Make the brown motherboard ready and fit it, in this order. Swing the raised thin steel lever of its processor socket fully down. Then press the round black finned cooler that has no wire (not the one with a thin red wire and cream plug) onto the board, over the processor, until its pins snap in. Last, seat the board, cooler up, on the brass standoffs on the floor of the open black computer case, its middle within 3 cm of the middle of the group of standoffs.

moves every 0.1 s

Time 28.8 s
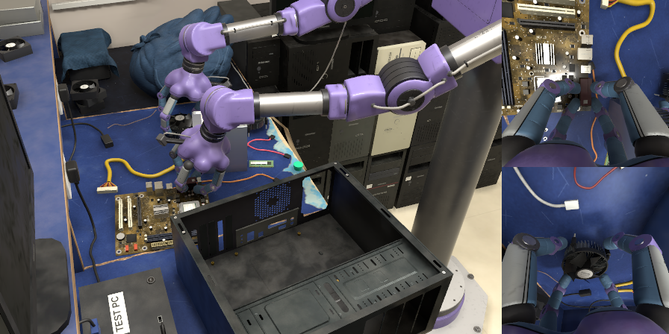C540 R450723570475597493447481418096t500442679i558500678m500558678r442500679 L463722504465592515423463551032t500526678i523500678m501474678r477502678

Rt500505500 L507500507500509501500
Rt500505500i496500500m500496500r505500500 L506501507500509501500
Rt500505500i495500500m500495500r501500500 L506502507500507500500
Rt500501500 L504501506500505500500
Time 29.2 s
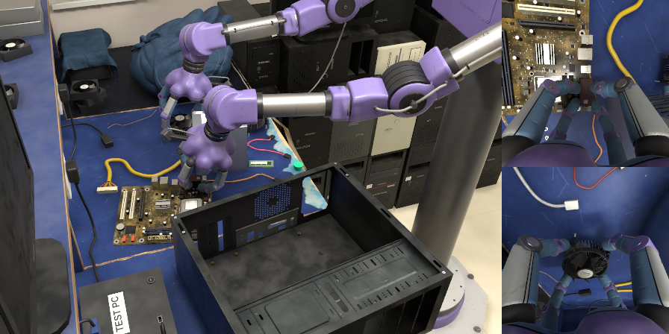C540 R450723570475597493447480418086t500447679i553500679m500553679r446500679 L466723507467593517429464560032t500526678i523500678m501474678r477501678

Rt500499500i496500500m500501500 L504501504500502501500
Ri496500500m500501500 L503501502i477508487r523491486
Rt500505499i496500499m500494499r506500499
Rt500514496i483500495m500481495r519500495 L500500501
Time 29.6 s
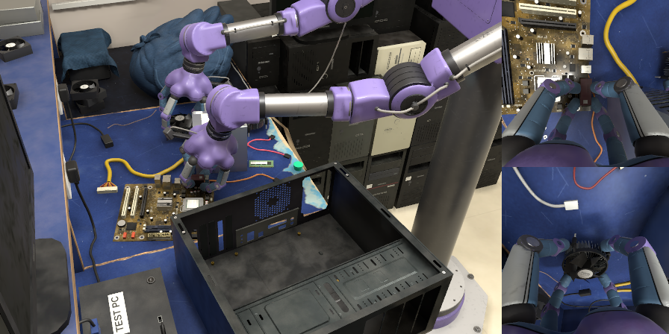C540 R450723570475597493447480418086t500447679i550500679m500553679r446500679 L467723508467593517430464562032t500526678i523500678m501474678r477501678

Rt500522492i472500489m500470489r531500489
Rt500524491i468500487m500467487r534500487
Rt500523492m500468488
Ri469499488
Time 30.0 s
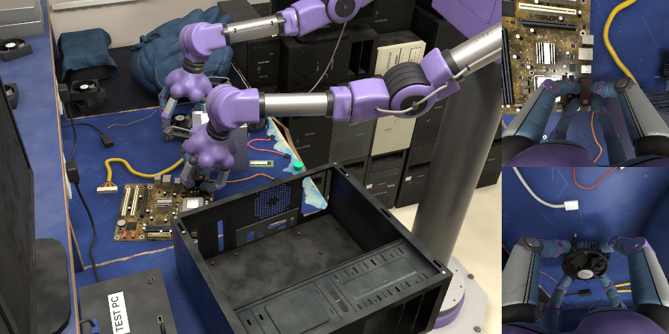C540 R450723570475597493447481418081t500450678i549501678m500551678r448500678 L467724509467593517430464562032t500526678i523500678m501474678r477501678

Rr532499488
Rt500522492 Lm491536475r523491487
L500500500
L500501500500500501500
L500502500499500501500
L500503501499500501500
R501491500500496500500 L500502501499500501500
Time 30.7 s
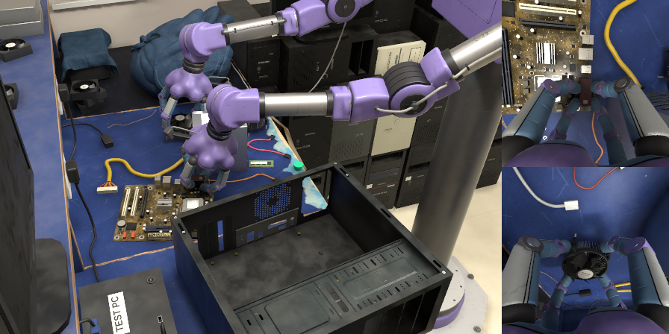C540 R450723570475597493447481418081t500450678i549501678m500551678r448500678 L467725509467593515430465563032t500526678i523500678m501474678r478501678

R502479501500491500500 L500502501499500500500t500480489i479504489m496533478r521496489
R504471501500486500500 Lt500491496i490504496m496516492r510496496
R505470500500484500500 Lt500501500i501500500m500499500r499500500
R507473499500482500500 Lt500503500i502500500m500497500r497500500
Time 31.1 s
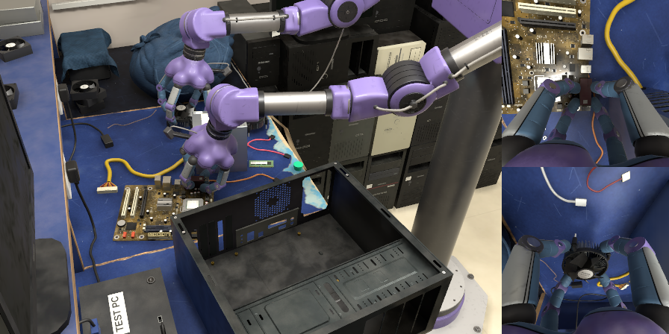C540 R452713570477597489462481409081t500450678i549501678m500551678r448500678 L467725509467593514430466563034t500527678i524499679m502474678r477502678

R507476498500482500500 Lt500504500i504501500m499495500r496500500
R508479498500482500500 Lt500507500i509501500m498493500r490499500
R508479497500482500500 Lt500507501i510501500m498493501r490498501
R508479498500482500500 Lt500503500i507500500m499495501r493498500
